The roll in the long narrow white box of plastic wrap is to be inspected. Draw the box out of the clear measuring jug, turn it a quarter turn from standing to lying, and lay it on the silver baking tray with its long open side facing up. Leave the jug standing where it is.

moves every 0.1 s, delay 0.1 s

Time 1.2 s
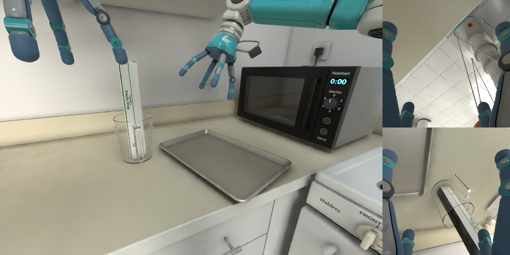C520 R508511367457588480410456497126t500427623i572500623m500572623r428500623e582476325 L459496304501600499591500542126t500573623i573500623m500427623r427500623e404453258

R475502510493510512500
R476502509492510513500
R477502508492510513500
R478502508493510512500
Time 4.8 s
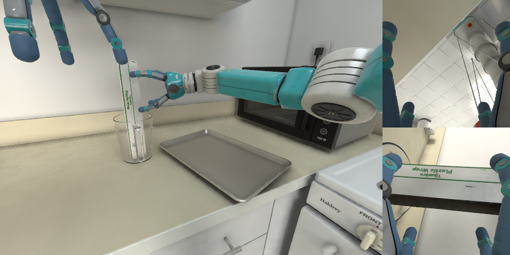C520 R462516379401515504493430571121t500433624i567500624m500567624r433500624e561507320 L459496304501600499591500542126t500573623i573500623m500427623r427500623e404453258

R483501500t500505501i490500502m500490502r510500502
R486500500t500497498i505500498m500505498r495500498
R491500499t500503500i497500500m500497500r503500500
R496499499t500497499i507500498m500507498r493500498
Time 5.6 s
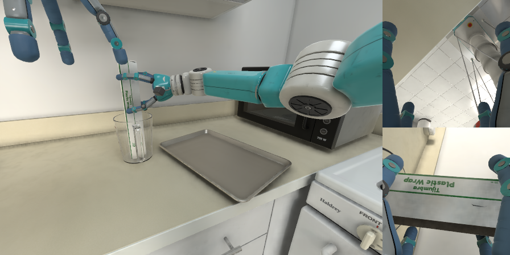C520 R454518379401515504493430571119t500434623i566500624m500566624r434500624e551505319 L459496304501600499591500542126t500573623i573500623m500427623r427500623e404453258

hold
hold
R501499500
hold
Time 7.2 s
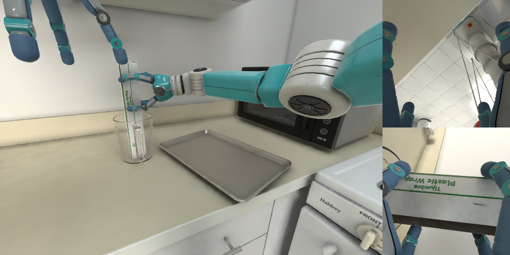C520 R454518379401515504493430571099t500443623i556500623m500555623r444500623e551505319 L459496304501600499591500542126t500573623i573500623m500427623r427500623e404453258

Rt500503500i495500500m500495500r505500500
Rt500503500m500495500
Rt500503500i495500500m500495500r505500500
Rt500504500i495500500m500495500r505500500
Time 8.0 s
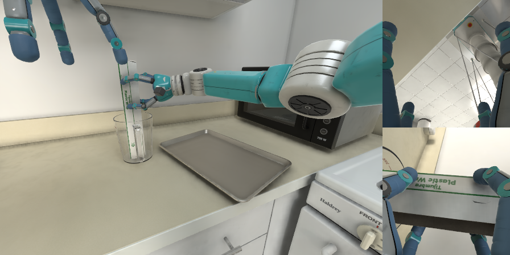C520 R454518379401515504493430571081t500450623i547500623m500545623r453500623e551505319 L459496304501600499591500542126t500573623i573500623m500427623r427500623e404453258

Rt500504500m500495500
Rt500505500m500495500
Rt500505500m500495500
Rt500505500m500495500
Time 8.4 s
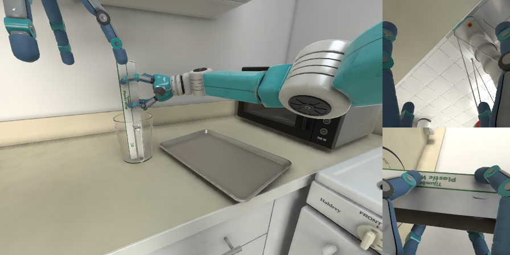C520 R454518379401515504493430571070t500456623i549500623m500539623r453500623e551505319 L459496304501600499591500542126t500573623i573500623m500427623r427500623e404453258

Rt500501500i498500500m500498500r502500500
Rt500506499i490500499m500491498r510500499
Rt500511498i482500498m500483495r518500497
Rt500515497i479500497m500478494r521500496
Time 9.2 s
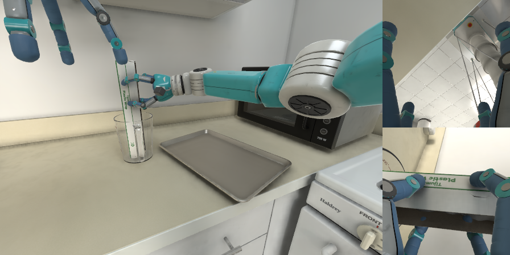C520 R454518379401515504493430571062t500460623i543500623m500535623r462500622e551505319 L459496304501600499591500542126t500573623i573500623m500427623r427500623e404453258

R501469499500500501500m500482495
R501458498
R501452498
R500449499
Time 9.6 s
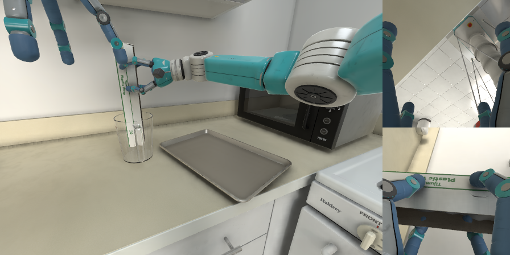C520 R454504379401514504493430571062t500460623i542500623m500535623r462500622e554500321 L459496304501600499591500542126t500573623i573500623m500427623r427500623e404453258

R500451499e502478506
R501451498
R502456499
R501463498
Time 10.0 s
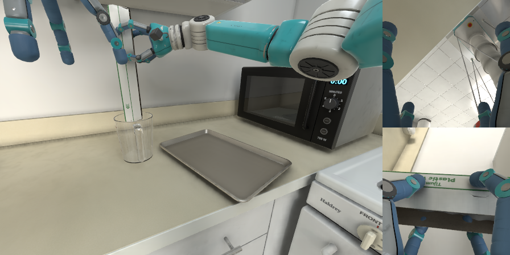C520 R454484379401515504493430571062t500460623i542500623m500535623r462500622e556490325 L459496304501600499591500542126t500573623i573500623m500427623r427500623e405453258

R501475499
R500488499
hold
R500498498
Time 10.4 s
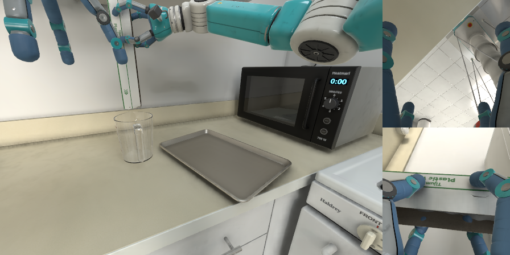C520 R454476380401515504493430571062t500460623i542500623m500535623r462500622e556484326 L459496304501600499591500542126t500573623i573500623m500427623r427500623e405453258

hold
R504498498502498500500
R510498497505495499500
R517499496509492497500
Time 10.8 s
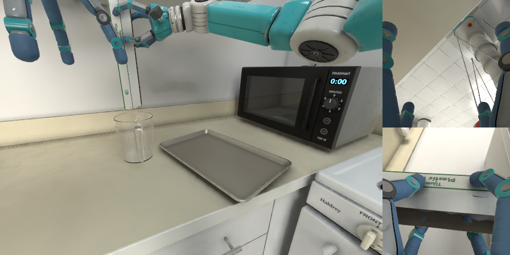C520 R455476379401515502491429569062t500460623i542500623m500535623r462500622e556484326 L459496304501600499591500542126t500573623i573500623m500427623r427500623e405453258

R522500494512490496500
R525501494513488496500i484501497m501481495r512501498
R527502493513487495500
R527503493514488495500
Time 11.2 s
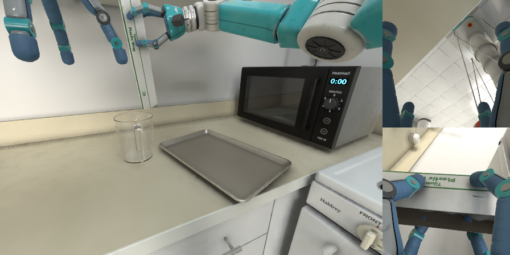C520 R465477377403521489476419553062t500460623i542500623m500535623r462500622e559483326 L459496304501600499591500542126t500573623i573500623m500427623r427500623e404453258

R528505494514488496500i484501497m501482495r512501498
R528508494513488496500i484501497m501482495r512501498
R529510494513488495500i484501497m501482495r512501498
R529512493514488495500i484501497m501481495r512501498
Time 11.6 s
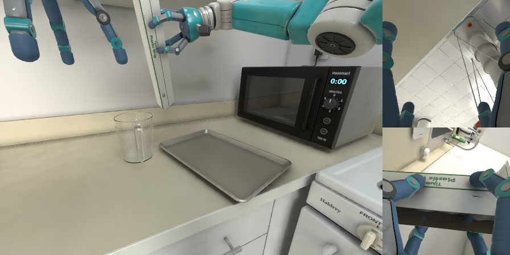C520 R477481374408531477463412530062t500460623i542500623m500535623r462500623e563481327 L459496304501600499591500542126t500573623i573500623m500427623r427500623e404453258

R529513494514488495500i484501497m501481495r512501498
R528516494513488495500i484501497m502482495r512501497
R528517494513488495500i484501497m502482495r512501497
R528519494513487496500i484501497m502482495r512501497
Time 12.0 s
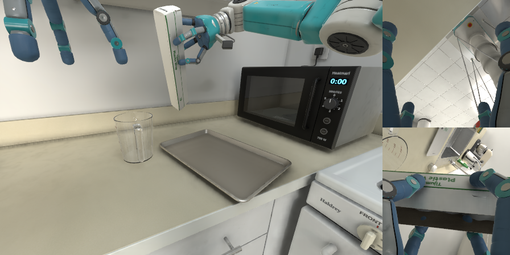C520 R490489372416544469453412504062t500460623i542500623m500535623r462500623e569480327 L459496304501600499591500542126t500573623i573500623m500427623r427500623e404453258

R528520494514487496500i484501497m502481495r512501498
R528522494514488495500i484501497m502481495r512501498
R528523495514488495500i484501497m502482495r512501498
R526524495514488495500i484501497m502482495r512501497
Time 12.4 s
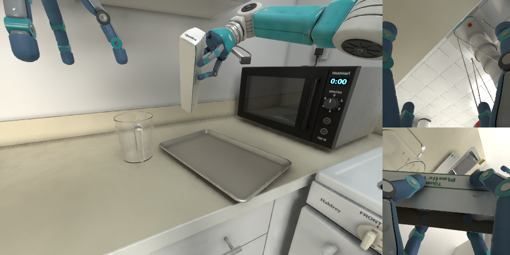C520 R503499370426556464449417476062t500460623i543500623m500535623r462500623e575482326 L459496304501600499591500542126t500573623i573500623m500427623r427500623e404453258

R525526495513488495500i484501497m502482495r512501497
R524527495513488495500i484501497m502482495r512501497
R524528496514488495500i484501497m502482495r512501497
R523527496514488496500i484501497m502482495r512501497
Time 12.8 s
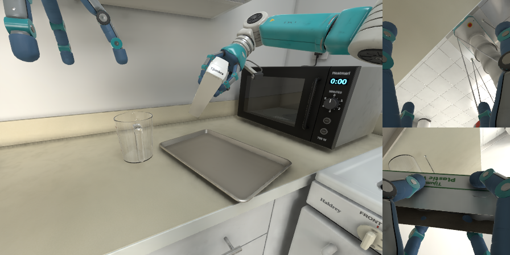C520 R514512368437569463450428451062t500460623i543500623m500535623r462500623e581485325 L459496304501600499591500542126t500573623i573500623m500427623r427500623e404453258

R521528496514488496500i484501497m502482495r512501497
R520529497514488495500i484501497m502482495r512501497
R519530497514488495500i484501497m502482495r512501497
R517529497514488496500i484501497m503482495r512501497e513512494
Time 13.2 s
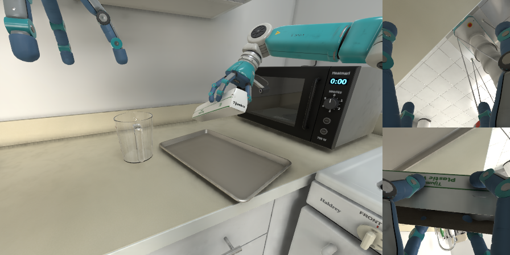C520 R523526367449580468457444429062t500460623i543500623m500535623r462500623e588488323 L459496304501600499591500542126t500573623i573500623m500427623r427500623e404453258

R515529497514488496500i484501497m503482495r512501497
R513528498514488495500i484501497m503482495r512501497
R512528498514488495500i484501497m503482495r512501497
R509526499514488496500i484501497m503482495r512501497
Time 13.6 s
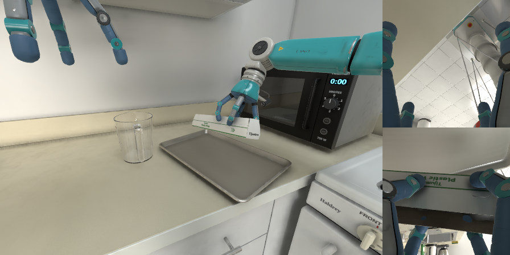C520 R530540367460589477469463412061t500460623i543500623m500535623r462500623e593493320 L459496304501600499591500542126t500573623i573500623m500427623r427500623e404453258

R507525499514488495500i484501497m503482495r512501497
R505522499513489496500i484501497m503482495r512501497
R502517500511491497500i484501497m503482495r512501497
R501512500508493497500t500509498i484502497m503483495r510502498
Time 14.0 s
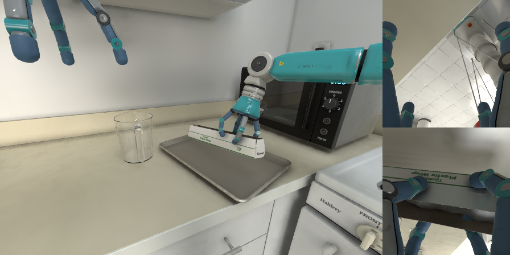C520 R532552367469594488484483403058t500463622i542500623m500535623r464500622e596496318 L459497304501600499591500542126t500573623i573500623m500427623r427500623e404453258

R500507500506495498500i484502497m503483495r510502498
R500503499504497499500i484502497m503483495r510502498
R500500499i483502497m503483496r510502498
Ri483502497m504483496r510502498
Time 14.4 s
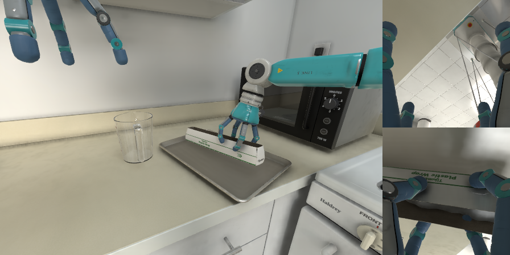C520 R532556367472596494490491401058t500463622i542500623m500535623r464500623e597497318 L459496304501600499591500542126t500573623i573500623m500427623r427500623e404453258

Ri483502497m504483496r510502498
Ri483502497m504483495r510502498
R501501498503501501500i483502497m504483495r510502498
R502508495508502501500i483502497m504483495r510502498
R503512494510502501500i483502496m504483495r510502497
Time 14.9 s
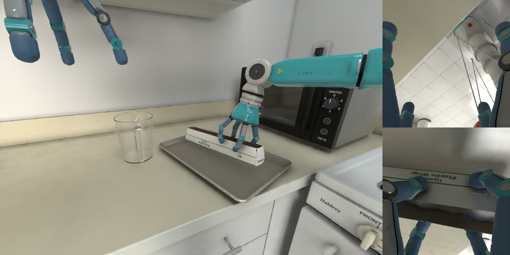C520 R532556367472596495490492401058t500463622i542500623m500534623r464500623e597498317 L459497304501600499591500542126t500573623i573500623m500427623r427500623e404453258

R502511495507501501500i483503496m504483495r510503497
R501509497t500508498i483503496m504483495r509503497
R500507499i483503497m504483495r509503498
R500504500i483503497m504483495r509503498
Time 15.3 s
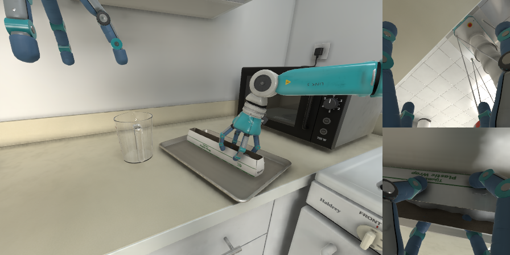C520 R533562366471596505488501401058t500463622i542500623m500534623r464500623e601500315 L459496304501600499591500542126t500573623i573500623m500427623r427500623e404453258

Ri483503497m504483495r509503498
Ri483503497m504483495r509503498
Ri483503496m504483495r509503497
Ri482503496m504483495r509503497
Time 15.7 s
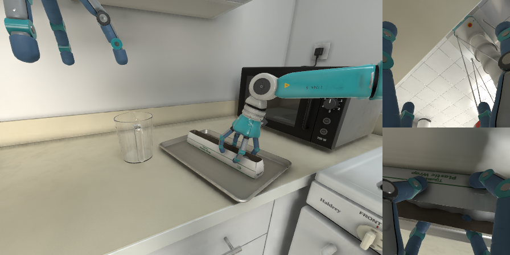C520 R533564366471596505488501401058t500463622i542500623m500534623r464500623e601501315 L459497304501600499591500542126t500573623i573500623m500427623r427500623e404453258

Rt500504499i491502499m502491498r505502499
R500497499t500499500i500500501m500499500r500500501
R500496499t500498500i501500500m500502500r498500500
R501495499t500498500i502500500m500503500r497500500
R501495499t500497500i503500500m500503500r496500500
R500494499t500492500i507500500m500511500r491500500
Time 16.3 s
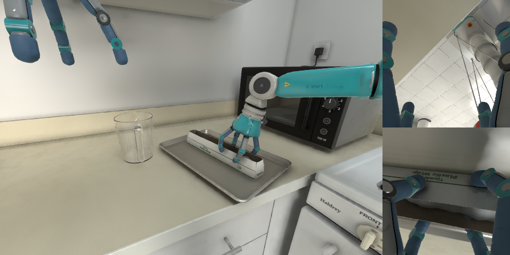C520 R533563366471596505488501401063t500461622i544500623m500537623r461500623e601501315 L459497304501600499591500542126t500573623i573500623m500427623r427500623e404453258

R501491499t500484500i517500499m500520499r482500499
R501487499t500482501i518500500m500521500r481500500
R502479499i511500500
R502471498i502500500m500507500
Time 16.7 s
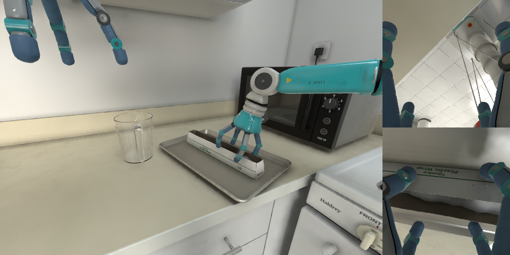C520 R533560366471596505488502401095t500446623i558500623m500554623r446500623e602499315 L459496304501600499591500542126t500573623i573500623m500427623r427500623e404453258

R503464498
R504459498
R504459498
R503465498
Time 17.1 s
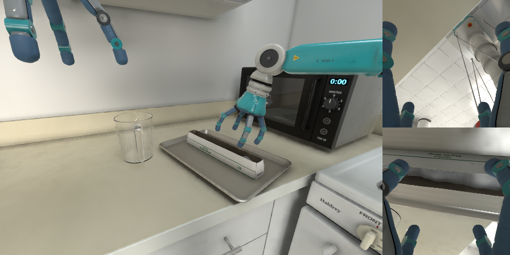C520 R534545366471596505488502401107t500440624i561500623m500561623r439500623e605492315 L459496304501600499591500542126t500573623i573500623m500427623r427500623e404453258

R502477499
R501489499
L500499499
hold
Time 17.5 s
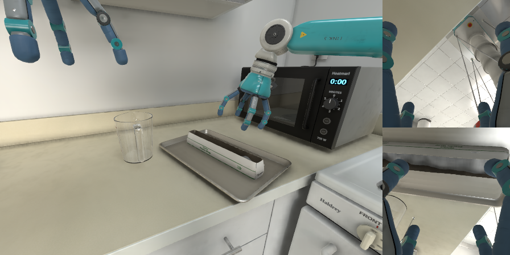C520 R535535366471596505488502401107t500440624i561500623m500561623r439500623e606487316 L459496304501600499591500542126t500573623i573500623m500427623r427500623e404453258

hold
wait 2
R500500499
hold
hold
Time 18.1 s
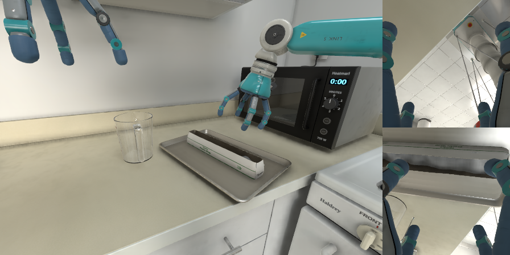C520 R535535365471596505488502401107t500440624i561500623m500561623r439500623e606487316 L459497304501600499591500542126t500573623i573500623m500427623r427500623e404453258

hold
hold
hold
hold
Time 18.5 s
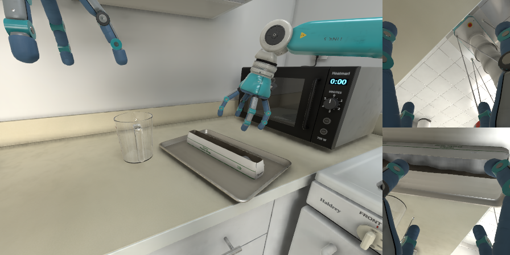C520 R535535365471596505488502401107t500440624i561500623m500561623r439500623e606487316 L459497304501600499591500542126t500573623i573500623m500427623r427500623e404453258

hold
hold
hold
hold
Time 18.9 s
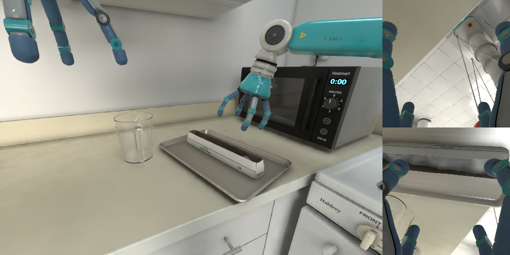C520 R535535365471596505488502401107t500440624i561500623m500561623r439500623e606487316 L459497304501600499591500542126t500573623i573500623m500427623r427500623e404453258

done
